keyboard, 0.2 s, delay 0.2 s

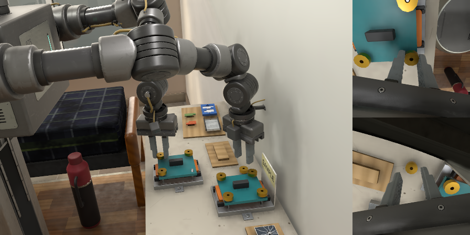R 151 535 808, 5 100 4, 59 0 -81, 34. L -90 533 849, 0 100 0, -98 0 20, 23. Camera 592, -4 44 90, 100 8 0

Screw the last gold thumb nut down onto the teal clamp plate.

L> e24 x23
